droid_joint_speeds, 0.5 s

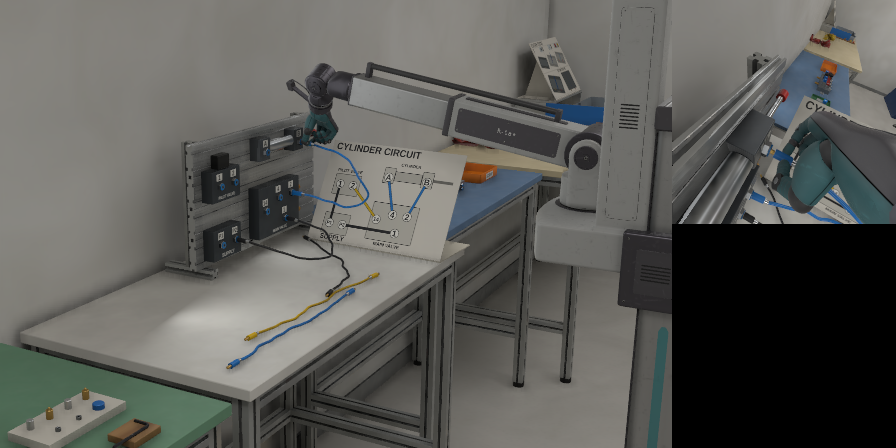R joints -2 100 245 -28 -84 101, 843 -46 271, 35 17 -92, -2 -98 -19, 0, tips 17 37 104, 19 57 104, 7 32 70, -8 28 64, -17 31 56. Torso joints 697. Base. Camera -469 2328 809, 44 -86 -27, -89 -46 0

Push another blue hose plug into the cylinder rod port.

[0.00, 0.00, 0.013, 0.00, 0.00, 0.00, 1.00, 0.005, 0.019, -0.014, 0.004, -0.014, -0.017, 0.000, 0.000, 0.002, 0.000, 0.000, 0.000, 0.000, 0.000, 0.000, 0.000, 0.000, 0.000, 0.000]
